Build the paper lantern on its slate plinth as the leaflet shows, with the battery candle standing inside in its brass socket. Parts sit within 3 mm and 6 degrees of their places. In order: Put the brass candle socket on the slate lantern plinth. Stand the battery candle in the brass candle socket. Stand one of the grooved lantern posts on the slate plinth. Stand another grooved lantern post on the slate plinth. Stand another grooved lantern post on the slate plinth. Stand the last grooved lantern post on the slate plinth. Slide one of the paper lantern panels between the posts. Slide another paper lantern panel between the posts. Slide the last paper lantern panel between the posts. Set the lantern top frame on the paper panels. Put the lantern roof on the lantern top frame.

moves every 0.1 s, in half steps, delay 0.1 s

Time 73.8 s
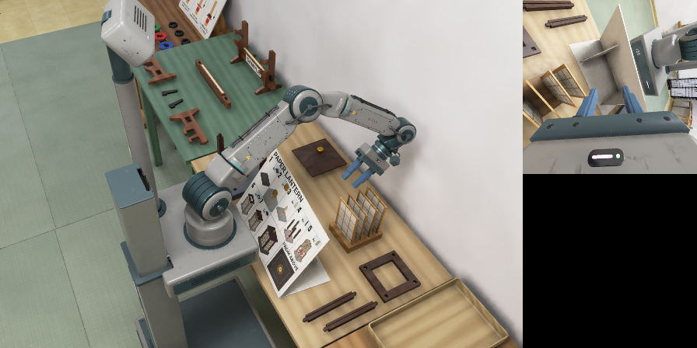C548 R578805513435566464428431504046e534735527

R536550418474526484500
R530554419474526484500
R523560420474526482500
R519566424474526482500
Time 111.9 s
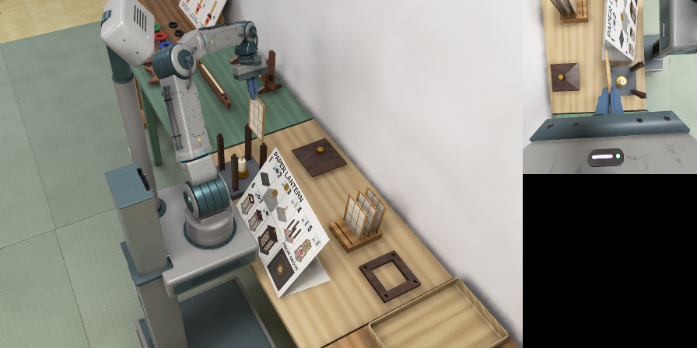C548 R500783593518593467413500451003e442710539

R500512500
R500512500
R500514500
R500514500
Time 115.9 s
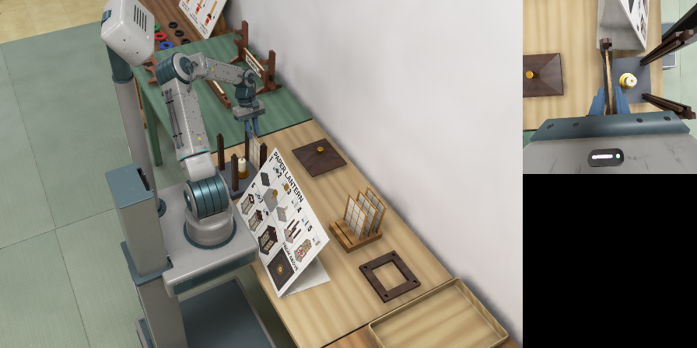C548 R500828593519593467413500452018e439729555

R528444486
R555462467
R580488451500502500500
R593506442
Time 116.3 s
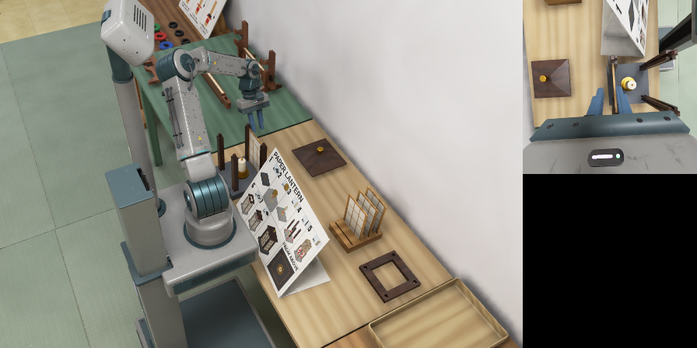C548 R505817590519593467413501451022e442722551

R595510441
R593508440
R594508438
R594508438
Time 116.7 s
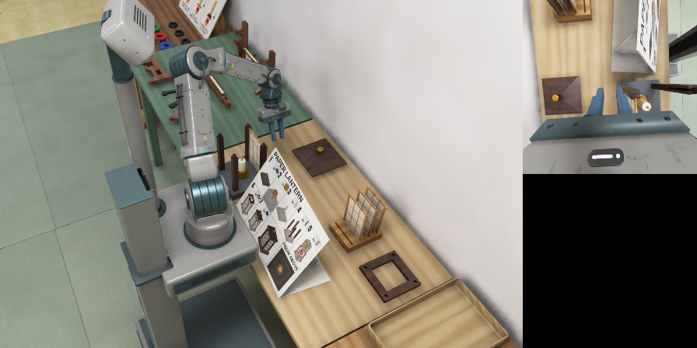C548 R524818578518593467412500452022e452720552

R595508441
R595508441
R595508441e564504503
R593508440502502500500e566508503
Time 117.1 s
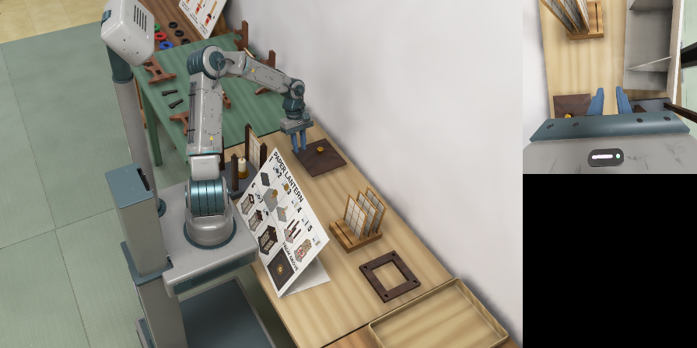C548 R544820565518593467412500452022e465719552

R593508442e569508500
R593508440
R595508441
R595508441
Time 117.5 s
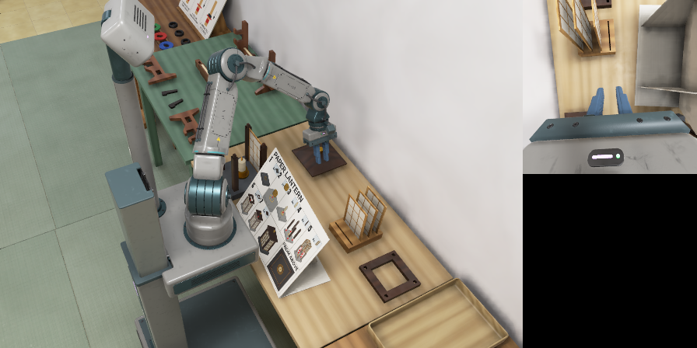C548 R563821553518593467412500453022e480721553

R593510440
R593508440
R595508441500500500500
R593508442
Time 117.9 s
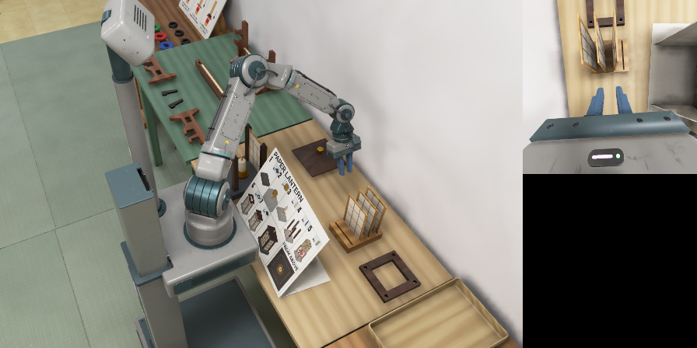C548 R583822540517593467412500453022e497725550

R589508444
R571506455
R551506467
R529504482
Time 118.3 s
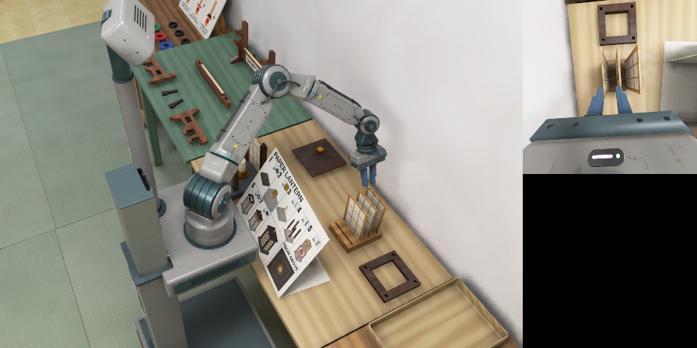C548 R601824529517593467412499453022e512730545

hold
hold
hold
R500514500500502500500
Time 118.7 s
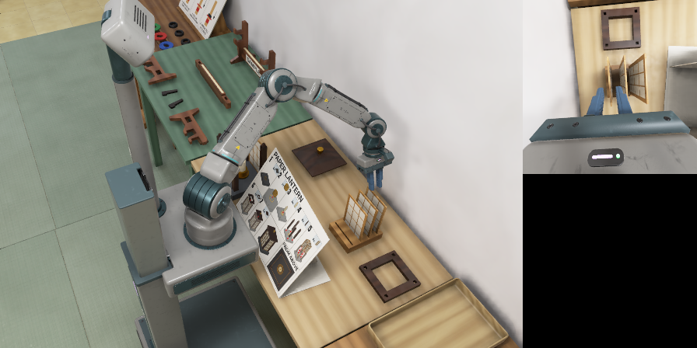C548 R604824526517593467412500453022e515731544

R500530498
R500538498
R500538498
R502534498
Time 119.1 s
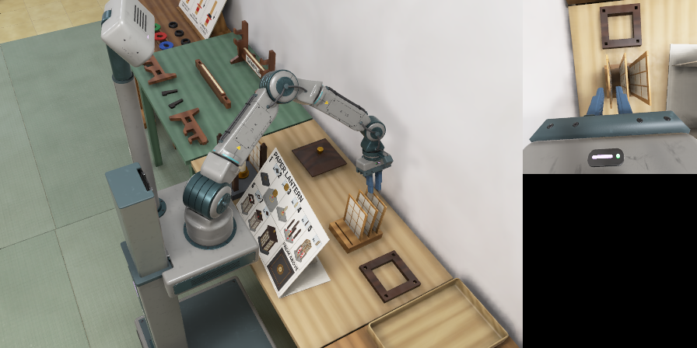C548 R604828526517593467411500454022e516733545

R502530498
R502520498
R500514498
hold
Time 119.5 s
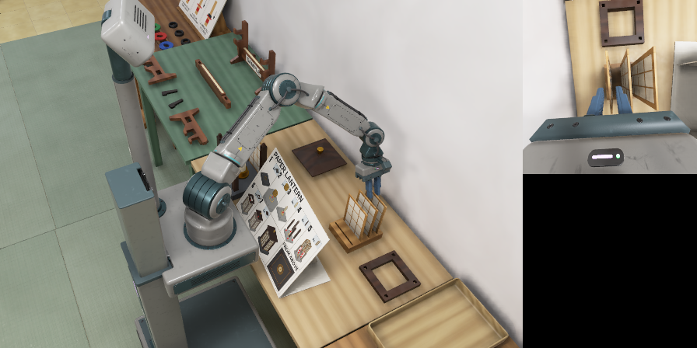C548 R605834526517593467411500454022e518736545

hold
R500502500500500498478
hold
hold
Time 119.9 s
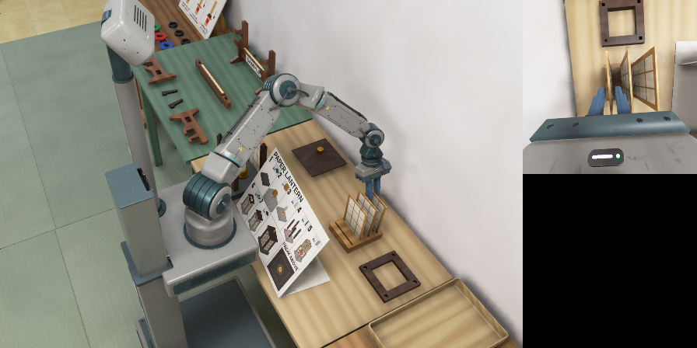C548 R605835526517593467411500454004e518737546

hold
R500498502
R500488500
R500474500
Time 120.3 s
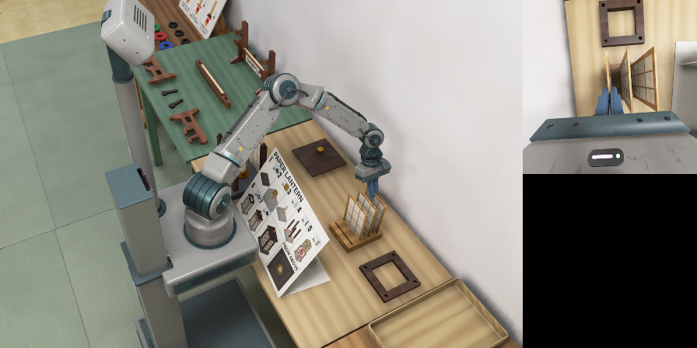C548 R605835526517593466411500454003e518737546

R502464500
R502460500
R502462500
R500470500
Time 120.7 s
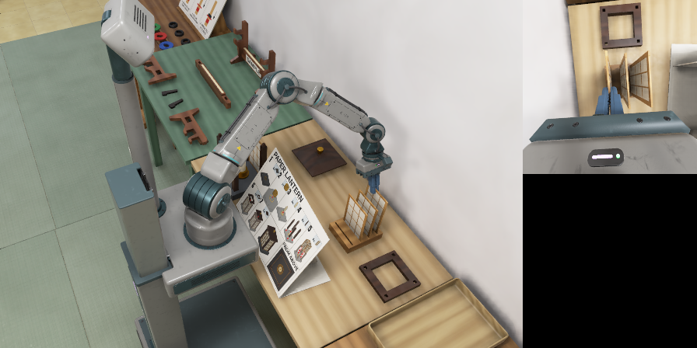C548 R605828526517593467411500454003e516733544

R498484500
R500496500
hold
hold
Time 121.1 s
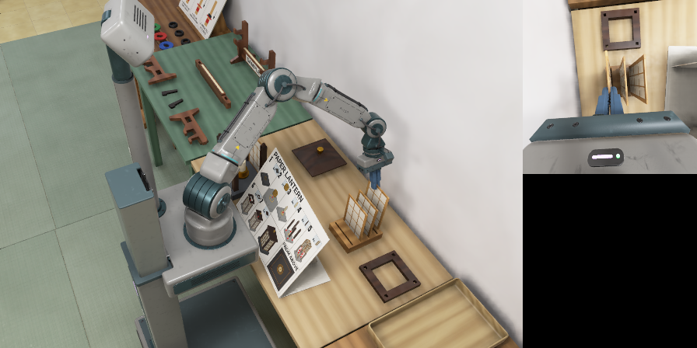C548 R605823526518593467411501454003e515730544

R492486515500496500500
R481466534498490500500
R470444556498482500500
R464432568496478497500
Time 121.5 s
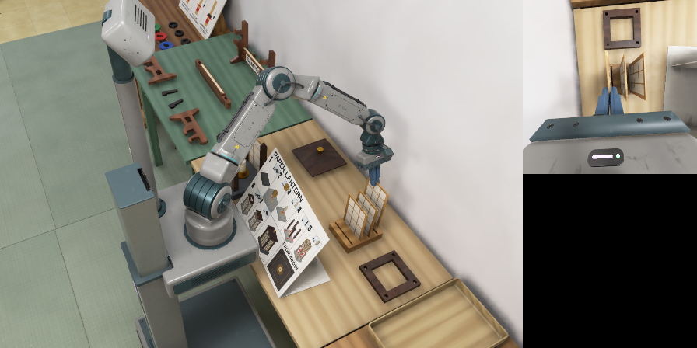C548 R603820529519593467413500451003e512728544

R457426573496476497500
R453426574498476498500
R449426572498476498500e432460498
R448428571498476500500e432464496
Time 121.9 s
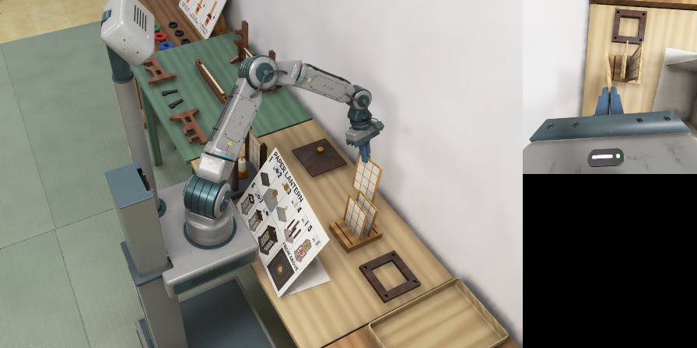C548 R595805544526592469422501437003e499720545

R441430572498474500500
R437434572498474498500
R432440569498472498500
R425444570498472498500
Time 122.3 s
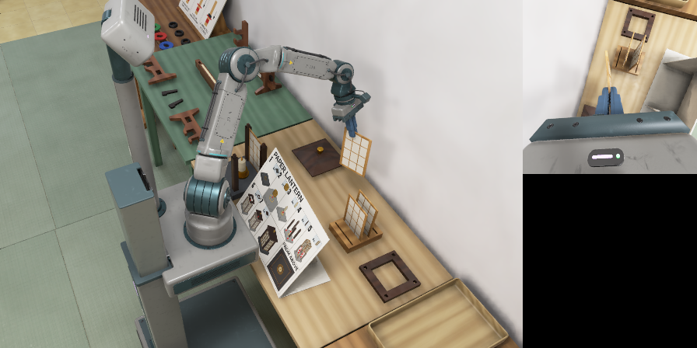C548 R583790559532591473435501424003e485712543

R421452570498470500500
R416460567498470500500
R408472564500468500500
R403482561500468500500
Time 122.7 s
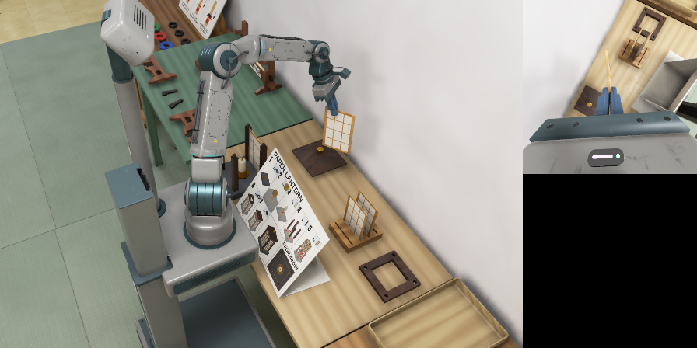C548 R567779573538590480453500412003e473705538

R397492556500466500500
R394498552500466500500
R391502545500466500500
R389502539500466500500e453480459
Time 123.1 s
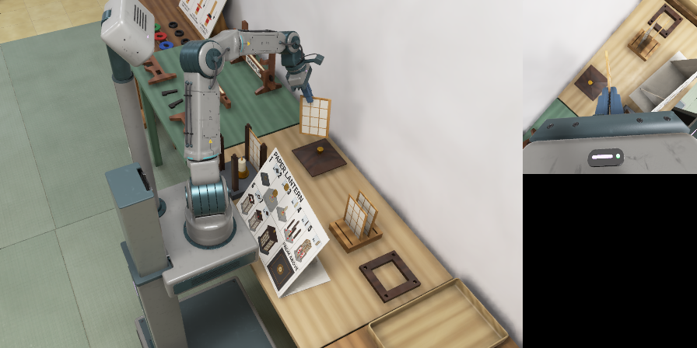C548 R546777586542590490475501403003e461700531

R386502532500464502500e458480454
R385502528500464502500
R384502520499464504500
R383502514499464504500
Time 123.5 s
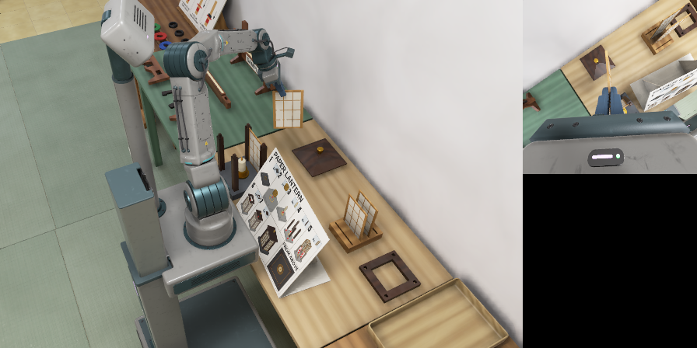C548 R522777593543590501500501400003e453696521

R382502506499462504500
R381502499499462506500
R384502494497462506500
R392502489497464506500
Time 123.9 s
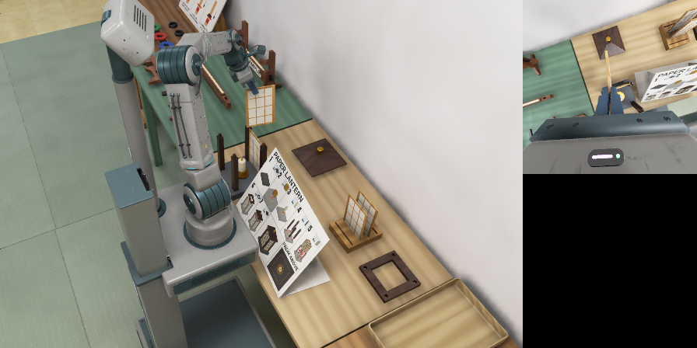C548 R497777595539591511527500404003e451691510

R415502488497470504500
R439502489499480504500
R469502494499490504500
R488504498500496502500
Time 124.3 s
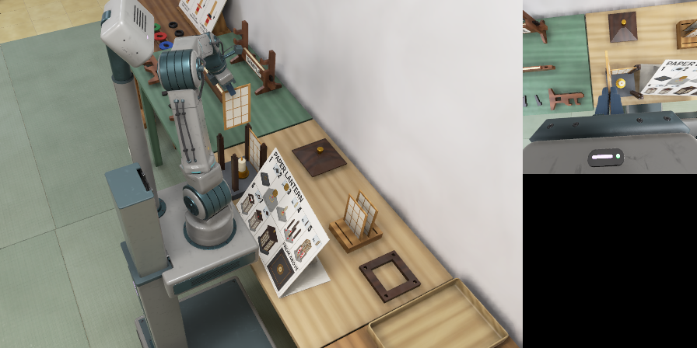C548 R479777593533593518547500412003e453688501

R500502500
hold
hold
hold
R500504500
